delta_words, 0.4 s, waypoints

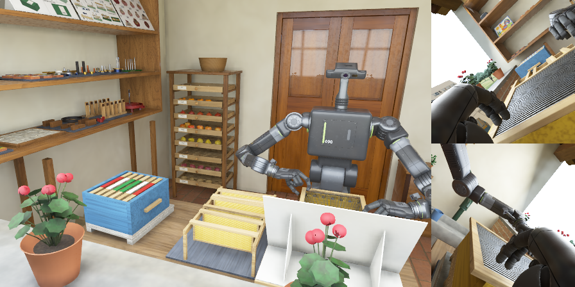R 400 582 1289, 55 78 -31, 68 -63 -38, 42, tips 15 18 124, 23 75 126, 6 75 125, -10 40 66, -21 39 59. L 574 582 1013, -62 78 11, 77 63 -13, 42, tips 14 -18 124, 23 -75 125, 7 -75 125, -10 -40 66, -21 -39 59. Base. Camera 785, 0 27 96, 100 -1 0

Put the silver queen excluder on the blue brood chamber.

R left 4 down 13 tipaway 0 open 1t500500500i500500500r500500500l499500499 L right 4 down 14 near 1 ccw 1 open 1t500500500r500500500l500500500 B500500500
